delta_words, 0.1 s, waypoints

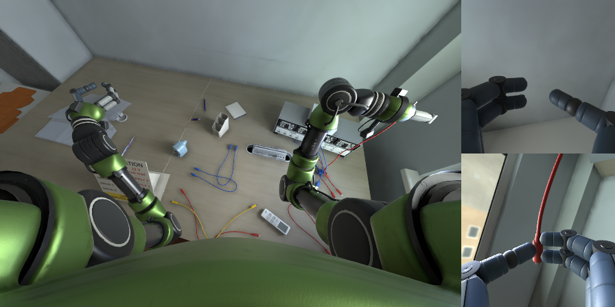R 495 324 306, 91 35 25, -38 40 84, 4, tips 0 -11 127, 12 11 131, -12 10 130. L -432 345 444, 10 -13 99, -99 -11 8, 25, tips 0 21 129, 12 -21 131, -12 -20 131. Base. Head 0 62. Camera 1626, 0 88 47, 100 0 0

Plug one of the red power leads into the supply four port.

R left 10 up 40 near 10 tipaway 2 cw 3 tipright 2 close 4t500511493i500489493m500490494 L down 1 open 1t500500500i500500500m500500499 B500500500 E500500
